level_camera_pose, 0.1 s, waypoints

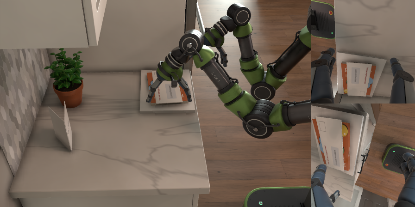R 192 800 1207, -25 96 -9, 92 26 30, 126, tips 0 -92 134, 12 92 135, -12 92 135. L 41 802 990, 0 100 -1, -100 0 -9, 126, tips 0 75 146, 12 -74 147, -12 -74 147. Camera 913, -1 64 77, 100 1 0
R548700552475596491592526530126t500500500i500500500m500500500 L510700497500600499400500491126t500500500i500500500m500500500

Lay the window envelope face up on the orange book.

Rt500501500m500501499 L510698487501600500400501491126t500501500
